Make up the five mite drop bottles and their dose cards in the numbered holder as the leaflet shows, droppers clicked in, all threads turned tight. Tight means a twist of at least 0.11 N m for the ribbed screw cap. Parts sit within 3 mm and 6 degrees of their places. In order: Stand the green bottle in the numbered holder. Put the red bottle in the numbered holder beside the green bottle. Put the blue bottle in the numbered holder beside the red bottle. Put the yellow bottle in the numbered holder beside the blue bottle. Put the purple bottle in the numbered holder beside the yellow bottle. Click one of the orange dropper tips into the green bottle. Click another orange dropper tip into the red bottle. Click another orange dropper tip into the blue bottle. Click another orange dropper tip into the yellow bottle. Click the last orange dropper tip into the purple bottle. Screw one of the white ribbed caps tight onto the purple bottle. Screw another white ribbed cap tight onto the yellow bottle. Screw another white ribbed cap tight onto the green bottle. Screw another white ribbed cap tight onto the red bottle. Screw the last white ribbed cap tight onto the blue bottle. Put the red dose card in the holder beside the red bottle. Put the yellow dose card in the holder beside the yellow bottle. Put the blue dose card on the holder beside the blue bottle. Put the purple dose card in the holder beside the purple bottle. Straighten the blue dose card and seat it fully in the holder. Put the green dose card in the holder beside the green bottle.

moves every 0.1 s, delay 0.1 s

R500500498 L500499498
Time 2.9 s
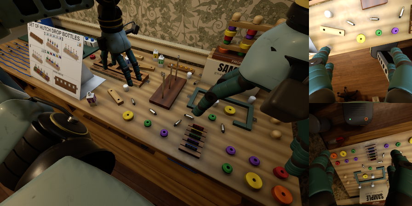C547 R534544279500600500427500568112t519434631i519566631m481566631r481434631e584503223 L474570350500600500573500432112t519566631i519434631m481434631r481566631e409525310 E542548

B501503504
B502513514
B504525529
B505537542
B506546553
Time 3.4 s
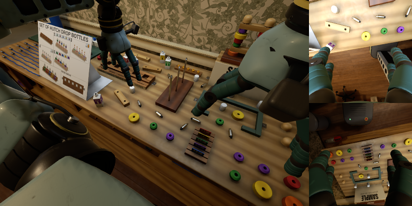C547 R534544279500600500427500568112t519434631i519566631m481566631r481434631e583503225 L473569350500600500573500432112t519566631i519434631m481434631r481566631e408525311 E542548

B507553560
B507556564
B507555563
B506551559
R501499496 B506544551
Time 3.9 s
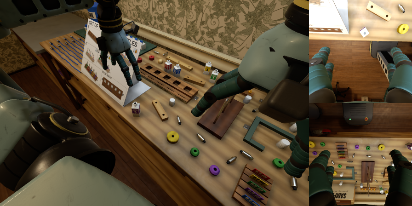C547 R534544278500600499427501568112t519434631i519566631m481566631r481434631e585503222 L474570349500600500573499432112t519566631i519434631m481434631r481566631e410525309 E542548

B505535540
B504523526
B502511512
B504508511
B510516523
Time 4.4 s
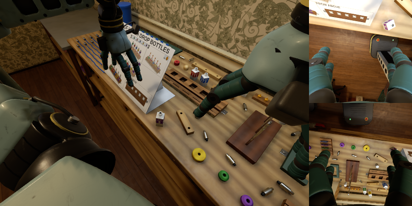C547 R535544278500600500427500568112t519434631i519566631m481566631r481434631e585503222 L474570349500600500573500432112t519566631i519434631m481434631r481566631e410525310 E542548

B518528540
L495504508 B524540555
B528548565
B530552570
B529551570
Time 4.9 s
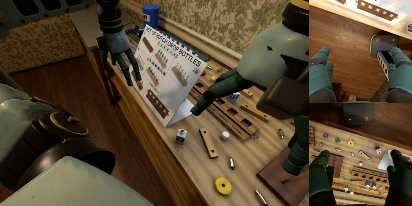C547 R534544279500600499427501568112t519434631i519566631m481566631r481434631e584503222 L474570350500600499573500432112t519566631i519434631m481434631r481566631e409525309 E542548

B527547565
B523540554
B517529540
B510517524
hold
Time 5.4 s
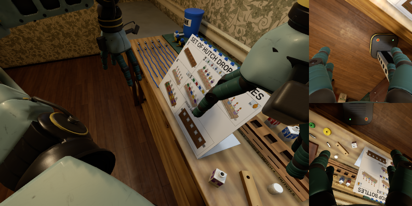C547 R534544278500600499427501568112t519434631i519566631m481566631r481434631e586503220 L474570349500600499573499432112t519566631i519434631m481434631r481566631e410525308 E542548

hold
hold
hold
hold
hold
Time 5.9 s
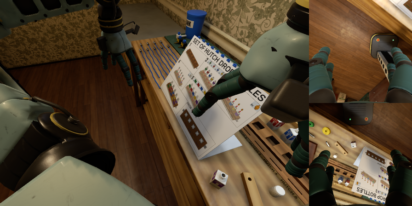C547 R534544279500600500427500568112t519434631i519566631m481566631r481434631e584503224 L474570350500600500573500432112t519566631i519434631m481434631r481566631e409525310 E542548

hold
hold
E499500
E487500
E462500
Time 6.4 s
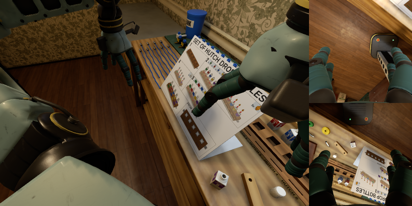C547 R533544279500600500426500567112t519434631i519566631m481566631r481434631e584503224 L473570350500600500574500433112t519566631i519434631m481434631r481566631e409525309 E542548

E430500
R500500499 E397500
E370500
E352500
E344500
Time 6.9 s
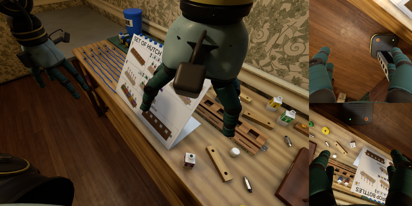C547 R505544289500600500402500522112t519434631i519566631m481566631r481434631e577503266 L418570320500600500598500478112t519566631i519434631m481434631r481566631e382525253 E512548

E349500
E364500
E390500
E424500
hold
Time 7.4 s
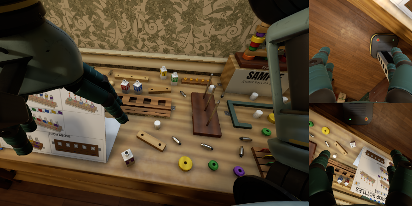C547 R468544279500600500410500456112t519434631i519566631m481566631r481434631e538503306 L380570248500600500590500544112t519566631i519434631m481434631r481566631e394525174 E473548

hold
hold
hold
hold
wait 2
R507501517496521499500t500511500i500490500m500490500r500510500
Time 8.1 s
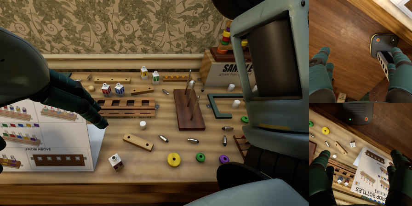C547 R465544277500600500413500450112t519434631i519566631m481566631r481434631e533503308 L379570241500600500587500550112t519566631i519434631m481434631r481566631e398525167 E470548

R513504535492542497500t500512500i500488500m500488500r500512500e523505513
R519511558488558497500t500511500i500489500m500489500r500511500e539510521
R524518572487563499500t500511499i500490499m500490499r500510499e549516524
R527525580487562501500t500511500i500489500m500489500r500511500e554522525
R529529583488559502500t500511500i500489500m500489500r500511500e556525522
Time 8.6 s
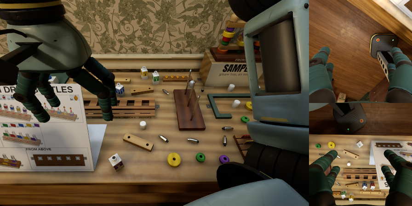C547 R471549297497599486401499515081t519453631i519550631m481550631r481450631e547508316 L379570241500600500587500550112t519566631i519434631m481434631r481566631e398525167 E470548

R529531583489556504500t500512500i500489500m500489500r500511500
R529533582491554505500t500512500i500489500m500489500r500511500
R529534582492553506500t500506500i500489500m500489500r500511500 L501500499
R530535582494553507500t500505500i500496500m500496500r500504500e546528505
R530535582495552508500t500503500i500495500m500495500r500505500e542527502
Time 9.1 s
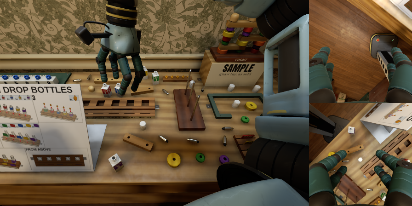C547 R481561329478596481437501578053t519466631i519535631m481535631r481465631e567519321 L379570241500600500587500550112t519566631i519434631m481434631r481566631e398525167 E470548

R529535582496552509500i500496499m500496499r500504499e538525499
R528536581498551510500t500509498i500485497m500485497r500515497e532524499
R528537580499551510500t500504499i500495499m500495499r500505499
R528537580501552510500t500499500i500501500m500501500r500499500
R528537579502553510500i500505501m500505501r500495501e519525500
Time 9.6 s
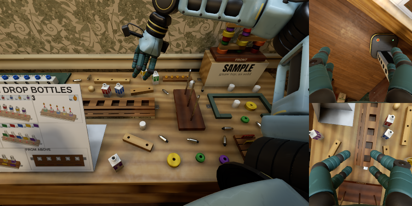C547 R491576361458591499501502600039t519472630i519527630m481527630r481473630e580529321 L379570241500600500587500550112t519566631i519434631m481434631r481566631e398525167 E470548

R527538579505553510500e514527502
R526539578506554510500e508525504
R525540578508556510500e500522507
R524540576510559509500e491519510
R521540568512562508500e480516514
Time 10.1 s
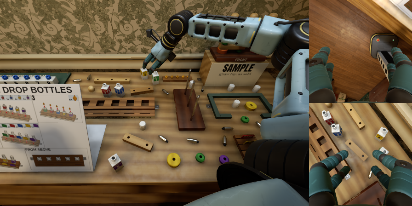C547 R501591392460585536568501573045t519469631i519531631m481531631r481469631e582538323 L379570241500600500587500550112t519566631i519434631m481434631r481566631e398525167 E470548

R516538556513560507500e473516516
R509526537511545505500e476513513
R503513520e483509509
hold
hold
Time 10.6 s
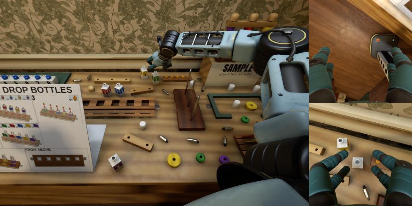C547 R507601407483578561596500526045t519469631i519531631m481531631r481469631e575542327 L379570240500600500587500550112t519566631i519434631m481434631r481566631e398525167 E470548

R500499500502501500500
hold
hold
hold
hold
hold
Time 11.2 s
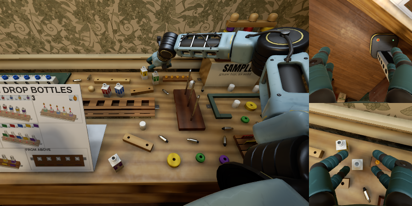C547 R506601408484577562597500526045t519469631i519531631m481531631r481469631e575543327 L379570240500600500587500550112t519566631i519434631m481434631r481566631e398525167 E470548

R501498498
hold
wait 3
R496510498500501500500
R492522498
R492533498
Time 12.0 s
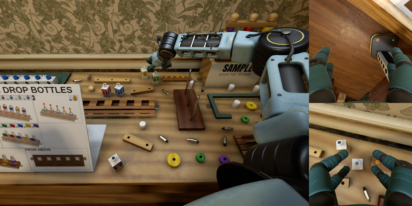C547 R506602407484577562597500525045t519469631i519531631m481531631r481469631e574543328 L379570241500600500587500550112t519566631i519434631m481434631r481566631e398525167 E470548

R495538498e492520505
R499535498
R501529498t500505500i500495500m500495500r500505500
R502520499
R501512499t500505500
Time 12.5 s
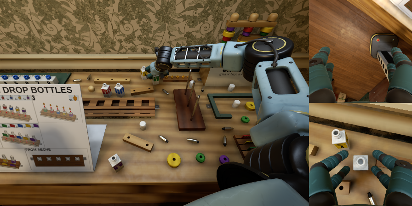C547 R504615407484577562597500525041t519472631i519529631m481529631r481471631e571549329 L379570240500600500587500550112t519566631i519434631m481434631r481566631e398525167 E470548

R500506499t500505500i500495500m500495500r500505500
Rt500505500i500495500m500495500r500505500
Rt500505500i500495500m500495500
Rt500505500i500495500m500495500r500504500
Rt500501500i500499500m500499500r500501500
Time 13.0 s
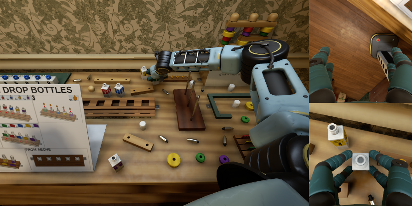C547 R504618407484577562597500525029t519478631i519523631m481523631r481477631e571550330 L379570240500600500587500550112t519566631i519434631m481434631r481566631e398525167 E470548

Rt500504498i500493498m500493498r500507498
R501497499t500508497i500486496m500487496r500513496
R498482498500496500500t500511496i500483494m500483494r500517494
R493465495500492501500
R477450486500483501500r500515495
